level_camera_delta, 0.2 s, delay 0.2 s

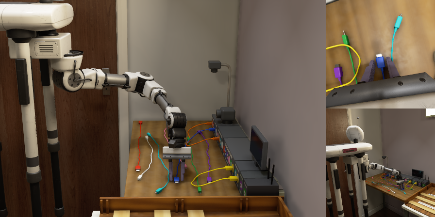R 59 713 1460, 0 94 -35, -100 0 2, 32. Base. Camera 728, 0 28 96, 100 -1 0

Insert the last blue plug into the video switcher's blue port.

R500504501500500500469 B500500500
